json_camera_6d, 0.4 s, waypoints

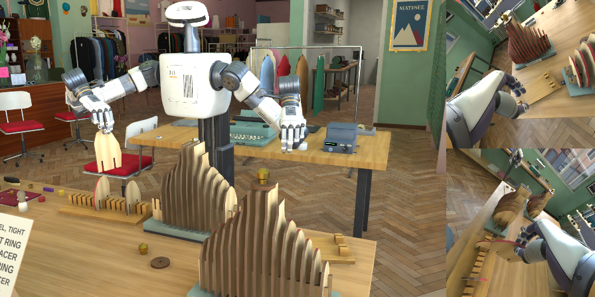R -432 -64 1443, 10 97 20, 83 4 -56, 2, tips 16 40 123, 22 58 124, 5 57 122, -10 40 66, -21 39 59. L 210 -3 1316, 2 97 25, 7 -25 96, 23, tips 15 -28 124, 23 -66 126, 6 -66 125, -10 -40 66, -22 -39 60. Base. Camera 637, -1 -97 -26
{"right": {"position": [-0.432, -0.064, 1.443], "rotation": [0.552, -0.222, 0.804, 0.828, 0.035, -0.559], "gripper": 0.002, "thumb": [0.016, 0.040, 0.123], "index": [0.022, 0.058, 0.124], "middle": [0.005, 0.057, 0.122], "ring": [-0.010, 0.040, 0.066], "little": [-0.021, 0.039, 0.059]}, "left": {"position": [0.210, -0.003, 1.316], "rotation": [-0.997, -0.002, 0.074, 0.072, -0.254, 0.965], "gripper": 0.023, "thumb": [0.015, -0.028, 0.124], "index": [0.023, -0.066, 0.126], "middle": [0.006, -0.066, 0.125], "ring": [-0.010, -0.040, 0.066], "little": [-0.022, -0.039, 0.060]}, "base": [0.000, 0.000, 0.000]}

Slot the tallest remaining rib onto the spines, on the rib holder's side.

{"right": {"position": [-0.282, -0.025, 1.389], "rotation": [0.356, -0.249, 0.901, 0.932, 0.016, -0.363], "gripper": 0.000, "thumb": [0.016, 0.047, 0.121], "index": [0.021, 0.054, 0.123], "middle": [0.005, 0.053, 0.120], "ring": [-0.010, 0.040, 0.066], "little": [-0.021, 0.039, 0.059]}, "left": {"position": [0.210, -0.003, 1.316], "rotation": [-0.997, -0.004, 0.074, 0.072, -0.253, 0.965], "gripper": 0.023, "thumb": [0.015, -0.027, 0.125], "index": [0.023, -0.066, 0.126], "middle": [0.006, -0.066, 0.125], "ring": [-0.010, -0.040, 0.067], "little": [-0.021, -0.039, 0.060]}, "base": [0.000, 0.000, 0.000]}
